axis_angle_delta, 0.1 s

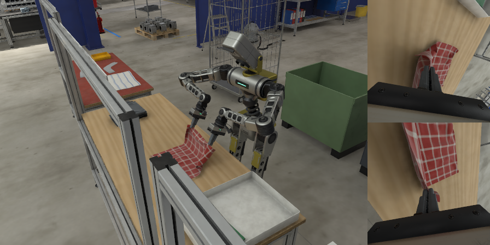R 400 -154 961, 49 -5 -87, 86 -9 50, 2. L 426 75 960, 50 -6 -87, 86 -9 50, 3. Base. Camera 1315 1222 1977, -45 -73 -51, -83 55 -6

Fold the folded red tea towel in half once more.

right position: -1.4 0.1 -1.4; rotation: 0.00 1.00 0.00 1.0; gripper: 0.3
left position: -1.4 0.1 -1.4; rotation: 0.45 0.89 0.00 1.1; gripper: 0.6
base: 0.0 0.0 0.0
